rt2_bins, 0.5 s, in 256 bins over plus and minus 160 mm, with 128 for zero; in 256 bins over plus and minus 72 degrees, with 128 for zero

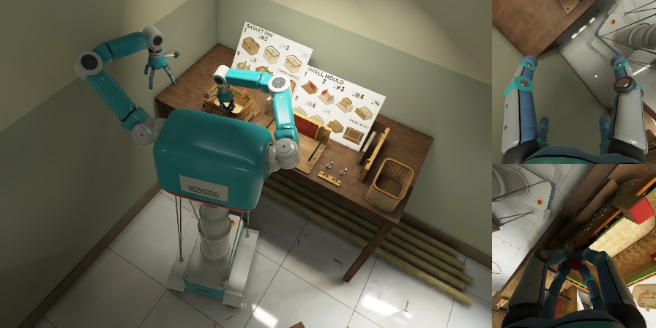R 430 62 131, 6 -12 -99, 93 -35 10, 21, tips 0 -16 122, 13 0 123, 0 18 123, -15 0 123. L 350 361 313, 0 0 -100, -18 -98 0, 126, tips 0 73 123, 73 0 123, 0 -73 123, -73 0 123. Base. Camera -857 -281 1461, 59 10 -80, 25 -97 6

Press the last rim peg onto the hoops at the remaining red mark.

0 128 114 168 128 128 128 161 128 116 129 144 128 128 128 140 129 114 128 129 128 128 128 128 128 128 0 128 128 128 128 128 128 128 128 128 128 128 128 128 128 128
